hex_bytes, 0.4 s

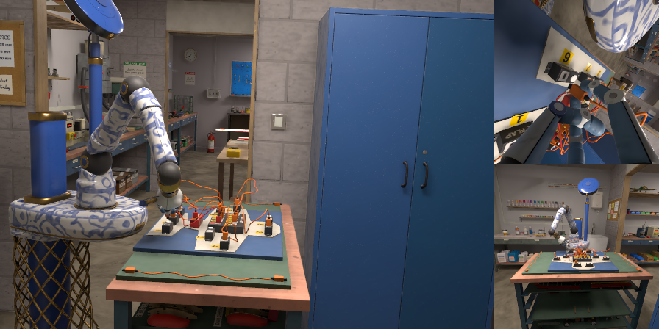R -257 440 1660, -10 67 73, 6 -73 68, 22, tips 0 29 102, 21 3 150, -7 2 146. Base. Camera 555, 1 15 99, 100 -4 0

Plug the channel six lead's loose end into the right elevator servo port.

8087938937E280A7DAF25800800800800800800800800800800800800
